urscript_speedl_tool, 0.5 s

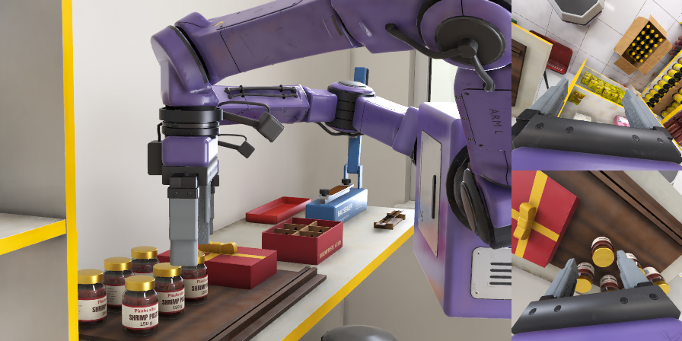R -99 305 1481, 1 100 0, 35 0 -94, 68. L -70 215 933, 0 100 0, -7 0 -100, 94. Base. Camera 1290, 0 14 99, 100 -1 0

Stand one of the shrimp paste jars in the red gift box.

speedl(in_tool([-0.019, 0.015, 0.018, -0.01, 0.01, -0.04]), a=5) # right
rq_move(71) # right
speedl(in_tool([0.000, 0.000, 0.000, 0.00, 0.00, 0.00]), a=5) # left
rq_move(0) # left
set_base([0.000, 0.000, 0.000])
